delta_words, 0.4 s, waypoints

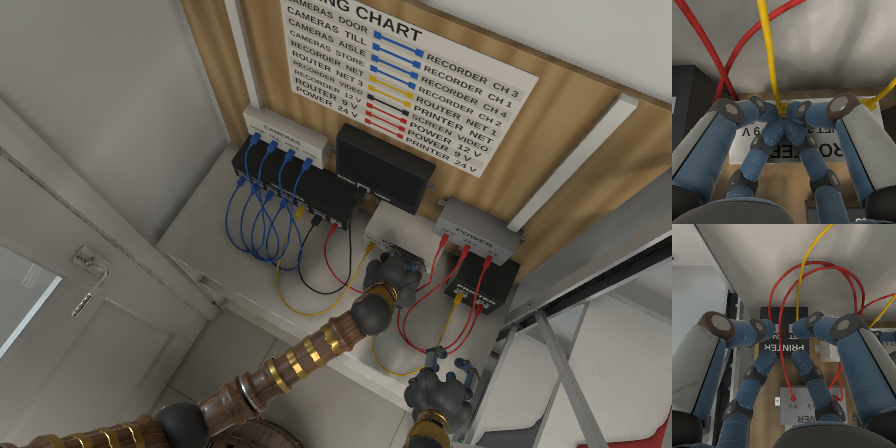R 246 1123 112, 33 72 61, -38 -49 78, 34, tips 0 -27 179, 26 0 179, -1 27 179, -27 1 180. L 170 1172 361, 35 73 58, -89 46 -6, 4, tips 0 18 177, 18 -4 178, 3 -6 171, -6 4 171. Base. Camera 1264, 0 93 37, 100 0 0

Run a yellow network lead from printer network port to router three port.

R right 1 down 1 away 1 tipaway 0 open 1t500500500i499500501m500500500r500500500 L right 5 down 3 away 11 tipaway 0 close 4t500481488i467504477m497517488r517496488 B500500500
